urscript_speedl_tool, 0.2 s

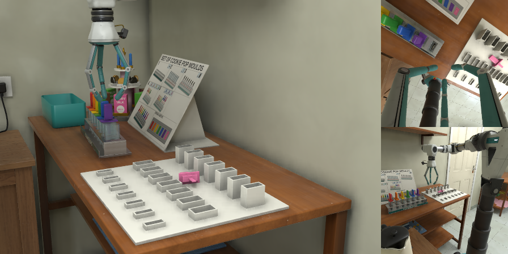R -232 224 1235, 2 100 -2, 43 -3 -90, 42, tips 0 -27 199, 24 14 199, -24 14 200. Base. Camera 419, 0 25 97, 100 0 0

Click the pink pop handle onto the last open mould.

speedl(in_tool([0.079, 0.187, 0.001, 0.02, -0.01, 1.75]), a=5)
rq_move(195)
set_thumb([0.000, 0.000, 0.000])
set_index([0.000, 0.000, 0.000])
set_middle([0.000, 0.000, 0.000])
set_base([0.000, 0.000, 0.00])
